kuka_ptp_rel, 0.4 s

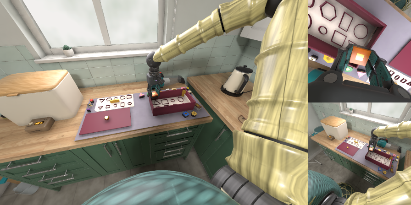R joints 144 33 27 112 -52 -56 37, 681 -232 137, 0 1 -100, -9 100 1, 45. Torso joints 637. Base. Head -20 42. Camera 128 -30 582, 70 -26 -67, -35 -94 0

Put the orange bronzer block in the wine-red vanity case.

PTP_REL {A1 2.67, A2 3.34, A3 -6.07, A4 -1.45, A5 0.43, A6 -0.44, A7 3.06}
GRIP(35.3)
